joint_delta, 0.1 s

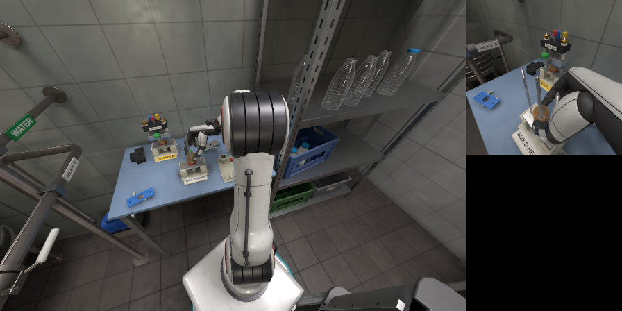R joints 36 12 112 37 74 -83, 558 -95 926, -7 58 -81, 99 13 0, 20, tips 22 38 176, 22 94 178, 10 63 89, -15 60 80, -31 59 73. Torso joints 391. Base. Camera 3 103 1461, 54 -46 -70, -65 -76 0

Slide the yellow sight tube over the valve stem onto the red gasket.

R500503502503497496485t501511498i502488497m500500500r500500500l501500501 B500500500
